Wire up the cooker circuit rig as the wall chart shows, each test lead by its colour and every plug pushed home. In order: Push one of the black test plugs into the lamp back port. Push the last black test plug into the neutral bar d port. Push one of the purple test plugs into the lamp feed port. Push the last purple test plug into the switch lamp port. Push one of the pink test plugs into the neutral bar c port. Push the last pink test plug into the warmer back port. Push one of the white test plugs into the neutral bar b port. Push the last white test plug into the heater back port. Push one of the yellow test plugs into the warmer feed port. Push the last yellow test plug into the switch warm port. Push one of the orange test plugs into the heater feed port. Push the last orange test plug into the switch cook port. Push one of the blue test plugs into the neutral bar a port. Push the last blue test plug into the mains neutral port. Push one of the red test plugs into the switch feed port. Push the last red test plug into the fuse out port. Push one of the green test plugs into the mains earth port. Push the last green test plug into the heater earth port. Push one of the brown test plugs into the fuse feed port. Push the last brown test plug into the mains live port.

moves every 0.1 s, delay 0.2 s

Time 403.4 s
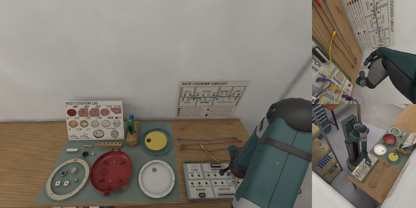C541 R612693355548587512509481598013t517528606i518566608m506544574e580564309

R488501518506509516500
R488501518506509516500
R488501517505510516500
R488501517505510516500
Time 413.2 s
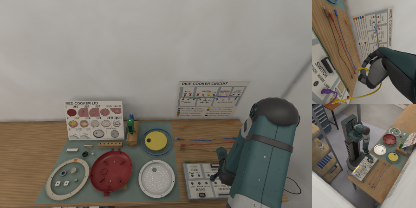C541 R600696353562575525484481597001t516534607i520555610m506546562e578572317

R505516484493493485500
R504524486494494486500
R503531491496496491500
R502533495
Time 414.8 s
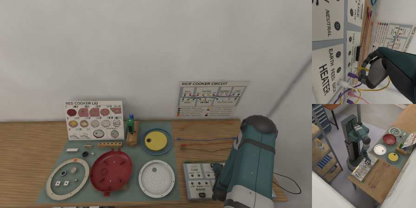C541 R602720345575562523470500595001t516534607i520555610m506546562e585599327

R499504500
R499502500
R499502499
hold
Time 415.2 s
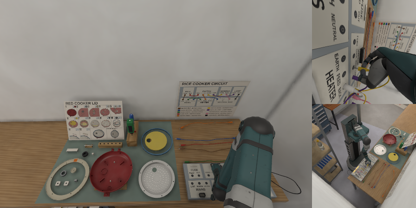C541 R602722346574564523471500596001t516534607i520555610m506546562e585600328

R499501498
R498500498
R498500498
R499501498
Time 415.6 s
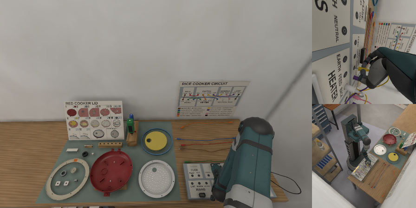C541 R601723345574564523471500596001t516534607i520555610m506546562e585601328

R499501498
R499502499t501512494i502486490m500499501
R500502500t501514492i502484488
R501502501t502516491i503483487
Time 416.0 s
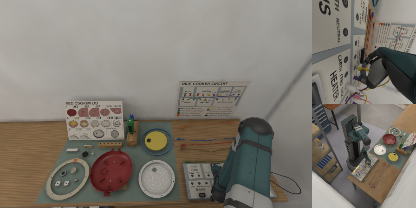C541 R601723345574564523471500596001t516534607i519555610m506546562e585602328

R501502502t502513494i503486490m500500499
Rt501511495i502487491
hold
Rt502513493i503485489m500500501
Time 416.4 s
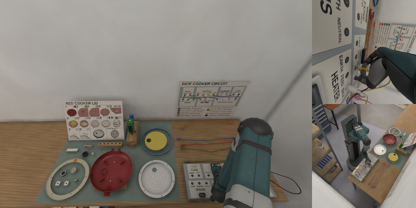C541 R601724345574564523471500596001t515534607i519555610m506545562e585602329

Rt502515491i502484488
Rt503518490i503482487
Rt502514492i503485489m500500499
Rt502511494i503487491
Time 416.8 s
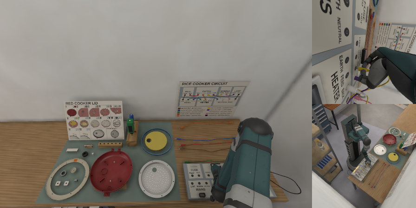C541 R601724345574564523471500596001t515534607i519555610m506545563e585602329

Rt502513493i503485489
Rt502511495i503487491
R501501499m500500501
R501503497500501501500
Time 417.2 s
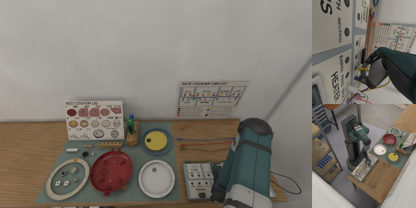C541 R601724345574564523470500596001t515534607i519555610m506545562e585602328

R501506497t502512494i503486490
R500508497t502514492i504484488
R500508498t502517491i504482487
R500509498499500500500t502518489i504481485
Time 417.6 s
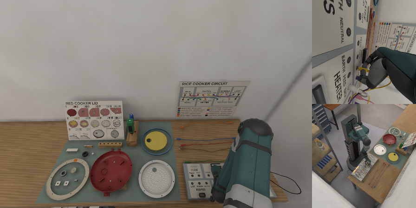C541 R601725344573564522471499596001t515534607i518555610m506545563e586604328

R500510498t503520488i505479483
R500508498t503522486i505477481
R499505498
R500503499t505521487
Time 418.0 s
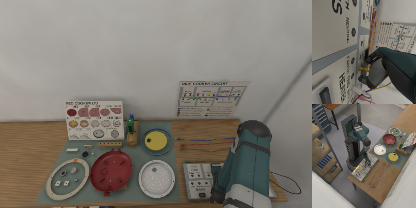C541 R601727345574564522471499596000t514535606i519555610m506545563e586606329

R500501499t506522486i505478482
R500500499
R500499499
R500498499
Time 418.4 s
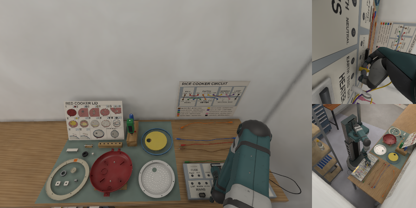C541 R601727344573564522471500596000t514535607i519555610m506545563e586605329

hold
hold
R500499499t505517490i504482487
Rt501506497i501493496
R500500499t500499500i500501500
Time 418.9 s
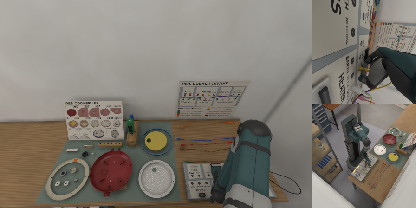C541 R601727344573564522471500596000t515535607i519555610m506545563e586605328

Rt499496501i500503500
Rt500494501i500505500
R499499500t501489501i499513498m500499505
R492495498500498500500t502495500i499510498m500499506
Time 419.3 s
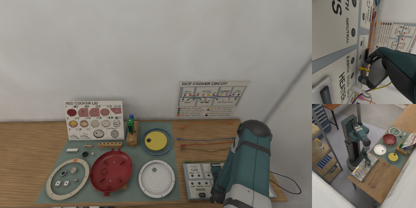C541 R601727344573564522471500596005t514531607i518558610m506545563e586605329

R486489496500497500500t502499499i499506498m500500506
R486479497500497500500i500500499m500500506
R491469501500497500500t501502499m500500505
R498461505m500499504
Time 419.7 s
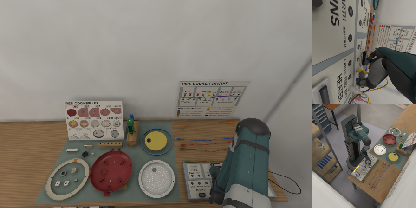C541 R597722343573564524468500595014t516527607i517567608m506544570e583601329

R503457508
R504456512
R502457516500499501500m500500501
R497462525500498503500
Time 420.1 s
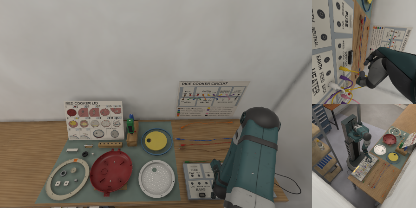C541 R597705347572564525467500594012t517528606i518567608m506543574e579581323

R491470535499497505500
R485483543498496507500
R480494549498496508500
R477500551498496509500
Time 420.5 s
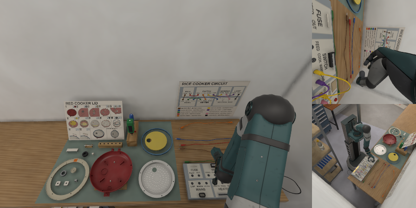C541 R594692360567569527463499593012t517528606i518567608m506543574e570565316

R476501551498497509500
R475501551498498509500
R474501551497498509500
R474502551497498508500
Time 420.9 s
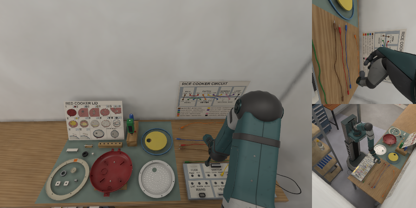C541 R585693381557578527460497591012t517528606i518567608m506543574e563566318

R475502551497499508500
R475501551497500508500
R474502551497500508500
R475506550497500507500
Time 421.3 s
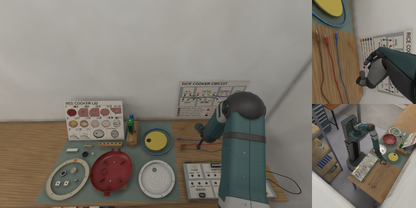C541 R575694402547585524459497591012t517528606i518567608m506543574e558571323

R476511549497501507500
R478520546497501506500
R481529542497501505500
R483537537498502505500
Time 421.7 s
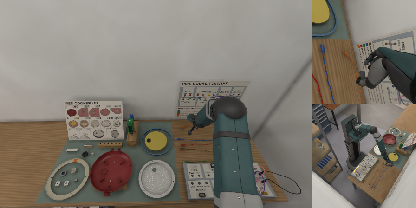C541 R566699422539590518460498592012t517528606i518567608m506543574e554583331

R486542534498502504500
R488542530499501503500
R489537526499501503500
R492527518
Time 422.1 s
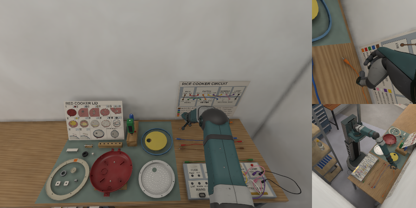C541 R560715437534593514463500593012t517528606i518567608m506543574e551606339

R495518511500501501500
R498509505
R499503502
R499500501501500500500
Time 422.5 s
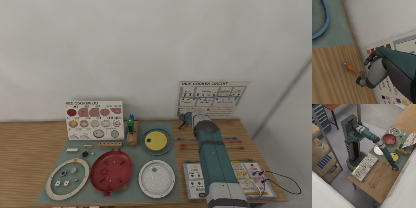C541 R557724442532594512464501593012t517528606i518567608m506543574e550619340

hold
hold
hold
R499507499496499500500
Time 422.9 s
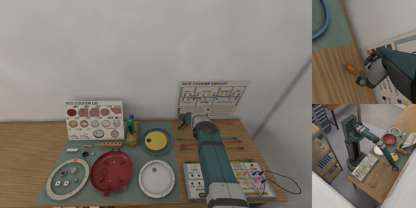C541 R557724443532594512464500593012t517528606i518567608m506543574e550620340

R497516499493498499500
R496524499491497499500
R496526499492498499500
R498521499
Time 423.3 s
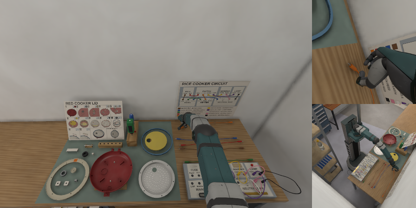C541 R556729442533594505461508592012t517528606i518567608m506543574e550629340

R499514499
R500507500500500500500
hold
hold
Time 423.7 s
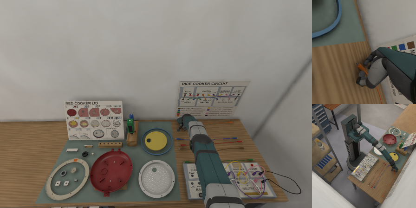C541 R555736442533594502461512591012t517528606i518566608m506543574e549640338

Rt501505500i500495500
hold
Ri500495500
Rt500502500i501495500
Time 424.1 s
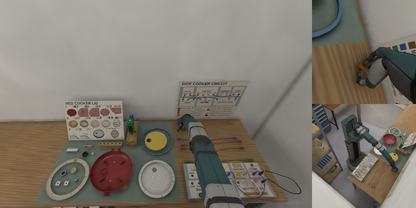C541 R555736442533594502461512591007t518531606i518563608m506543574e549641338

Ri501495500
Rt500501500i501495500
Rt500502500i500495500
Rt500503500i499500500
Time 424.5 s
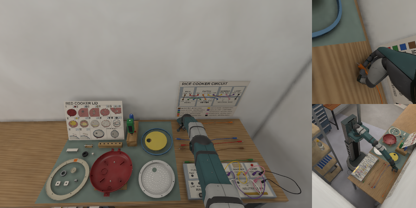C541 R555736442533594502461512591002t518533606i519558608m506543574e549641338

Rt500501499i500499499m500500499
Rm500500497
Rt500501499i500497499
Rm500500497
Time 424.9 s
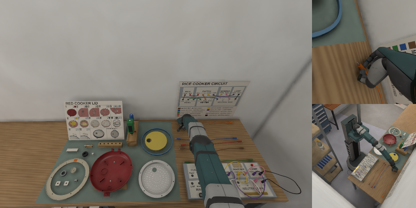C541 R555736442533594502461512591001t518534606i518557608m506543573e549640338

Rm500500497
hold
hold
Rm500500499
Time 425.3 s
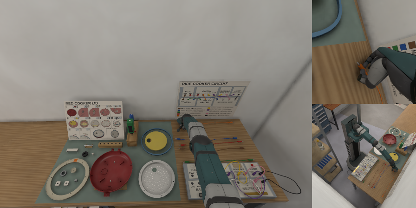C541 R555736442533594502461512591001t518534606i518557608m506543569e549641338

hold
R500500500500503502500
R500500500499508505500
R501500500499512508500
R501501500499515509500
R501501500499516510500
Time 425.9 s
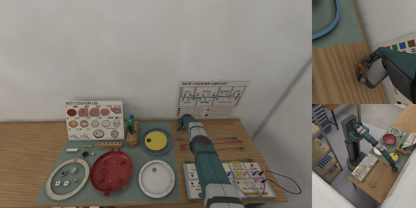C541 R555736442528596499467511594001t518534606i518557608m506543569e550642337

R501501500500517510500
R501501499500517510500
R501501499501517510500
R501501499501517510500
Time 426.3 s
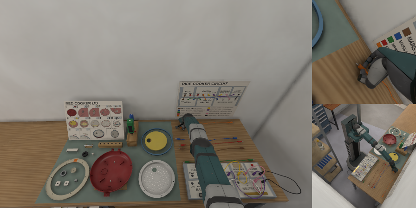C541 R555736441513599493488508599001t517534606i518557608m506543569e551643337

R501501499502517510500
R501501499503517510500
R500501500504516510500i501497498
R500501500504516510500
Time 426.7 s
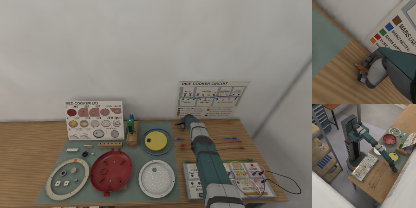C541 R555736441496600494512506599001t517534606i518557608m506543569e552638338

R500501499505516511500
R501501499506516511500
R501501499507515511500
R500501499507514511500
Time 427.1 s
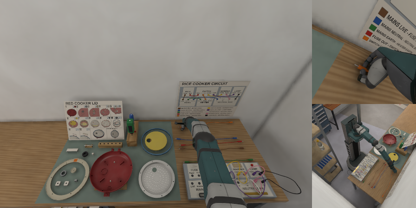C541 R554737441480598504534503594001t517534606i519556608m506543569e552633339

R500501499507514511500
R500501499508514511500
R500501499509513512500
R500501499510513512500
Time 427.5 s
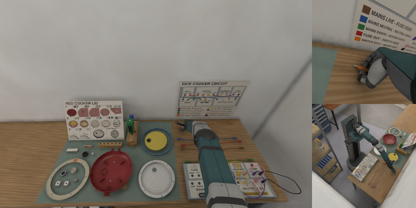C541 R554737442467593519553501585001t517534606i519556608m506543569e553630340

R500501500510512512500
R500502500510511511500
R500502499510509511500
R500501499508507509500
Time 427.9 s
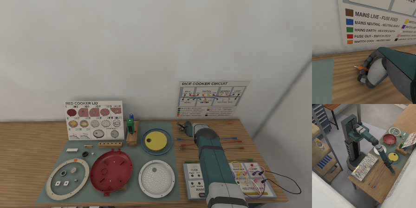C541 R553736442458582539567500574001t517534606i519556607m506543569e553630339

R500501500506505506500
R500501500
hold
hold
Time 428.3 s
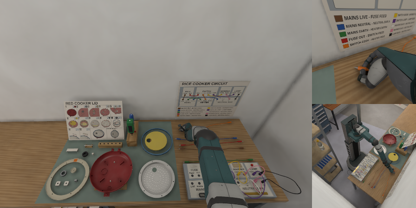C541 R553736442453572551574500567001t517534606i519556607m506543569e553632339

Rt500503499i500497499
Rt501506497i501494497m500501499
Rt501509496i501491496m500501498
Rt501512494i502489494m500500497
Rt501511495m500500497
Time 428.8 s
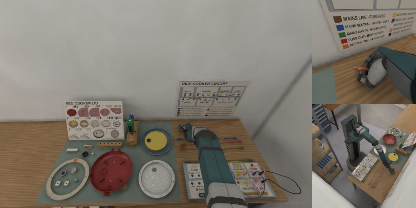C541 R553736442453572551574500567001t518534606i519556607m506544568e553632339

Rt501513493i502488493m500500497
Rt502515491i503486491
Rt502517490i502484490m500501498
Rt502519488i501483488
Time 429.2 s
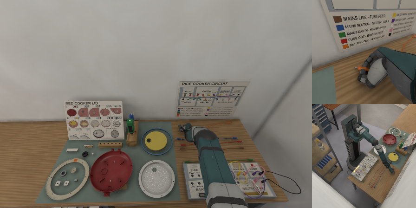C541 R553736442453572551574500568001t518534607i521556608m506544564e553632339

Rt502515491i502486491
R500501500
R500499500t502514492m500500499
R501492499501500499500t502515492
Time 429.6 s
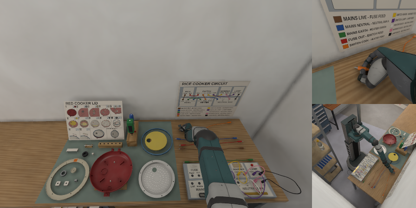C541 R553736442453572551574500567001t518535606i519556608m506545563e553632339

R502483497503498497500t502514492i503487491
R504477492506496492500t501510495i502490494
R506476488508494488500i502491494
R507476486510494486500i502490494
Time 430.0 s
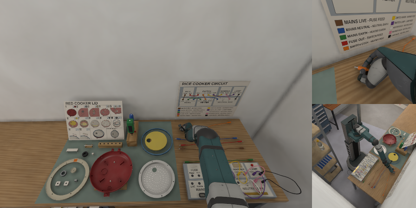C541 R554732441455572552573496569001t518535606i519556608m506545562e554625340

R506476486510494485500t502513493i503488492
R506476486510494485500t502515492i503486491
R506476486510495484500t502517490i504484489m500500501
R506477485510495484500t502519489i504483488
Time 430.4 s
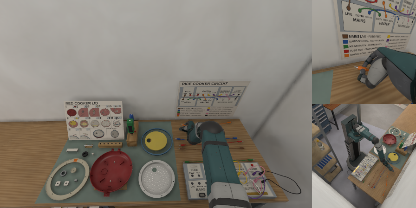C541 R557722436465573559563472573001t518535606i519556608m506545562e555616340

R505477485509496484500t502520487i504481486
R505477486509497484500
R506477486509497483500
R506478485509498483500i504481486
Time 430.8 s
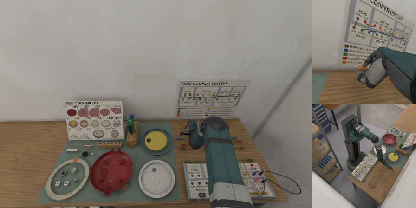C541 R560712430478571567549449571000t518535606i519556608m506545563e556609339

R506477485509499483500
R507476484509499483500
R507474483509500483500
R508473482508501483500
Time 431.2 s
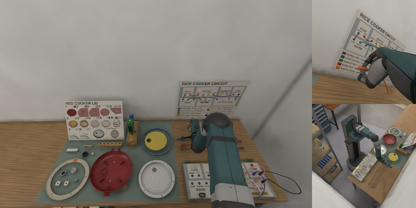C541 R564702423494566575532430564000t518535606i519556608m506545563e558603338

R508471481507501482500
R509469479506502482500
R510468477505503482500
R511467476505504482500
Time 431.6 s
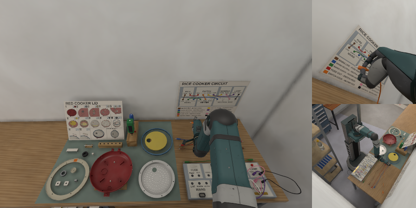C541 R567689416511557582512418556000t518535606i519556608m506545563e559596336

R511467476505504482500
R511467477504505482500
R511466477504505482500
R512466476504506482500
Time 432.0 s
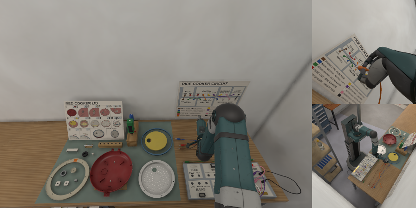C541 R573675406529546584493414550000t518535606i519556608m506545563e561586332

R512467477504506482500
R513468483504507482500
R515470491504507482500
R520472505504508483500
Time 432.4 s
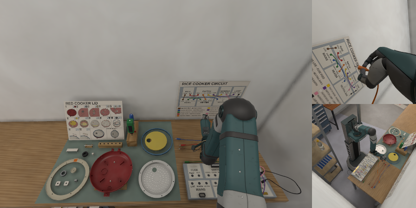C541 R578660396546532583474416547000t518535606i519556608m506545563e562577327

R523474518504508483500
R525476525504509483500
R525478525503509484500
R520482520503507487500
